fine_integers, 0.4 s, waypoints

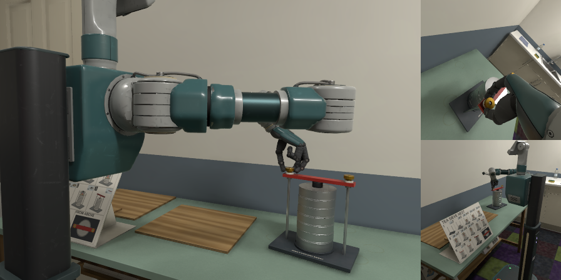R 531 -286 246, 1 2 -100, 34 -94 -1, 21, tips 11 26 124, 24 57 125, 11 66 126, -9 41 58, -22 42 52. Base. Camera -367 -553 416, 84 53 -10, 53 -85 2
53056,-28637,24598,-30801,-5356,-170,2099,1112,2584,12429,2429,5723,12492,1142,6644,12568,-919,4053,5750,-2198,4170,5201,0,0,0

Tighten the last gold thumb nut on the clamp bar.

52951,-28618,24465,-30767,-5413,-62,3785,1503,2113,12379,2275,7454,12443,823,7204,12535,-942,3843,6181,-2079,3848,5630,17,11,7
